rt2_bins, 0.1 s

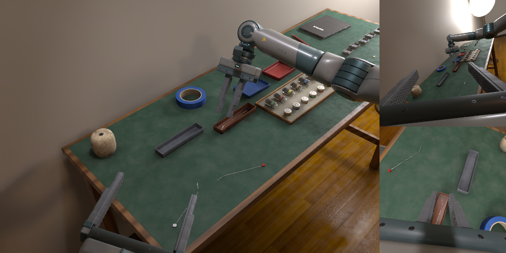R 753 -317 74, -1 56 -83, 100 6 3, 30. L 561 184 293, 43 -90 -7, -89 -41 -21, 128. Camera 225 460 801, 51 -58 -64, -78 -63 -5

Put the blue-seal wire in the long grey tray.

0 129 128 124 123 130 131 195 128 128 128 128 128 128 0
